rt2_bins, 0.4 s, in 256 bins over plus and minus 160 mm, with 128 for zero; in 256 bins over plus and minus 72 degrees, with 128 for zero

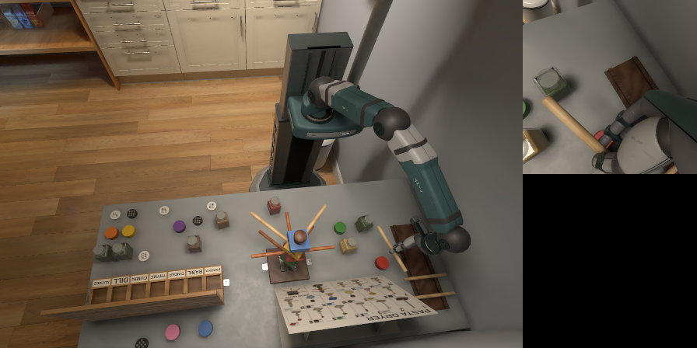R 634 164 158, 7 -61 -79, -35 72 -60, 6, tips 15 36 124, 20 58 125, 4 57 125. Base. Camera 843 -357 1115, -50 9 -86, 12 99 3

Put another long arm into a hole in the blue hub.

0 126 99 146 124 128 100 255 128 128 128 128 128 128 128 128 128 128 128 128
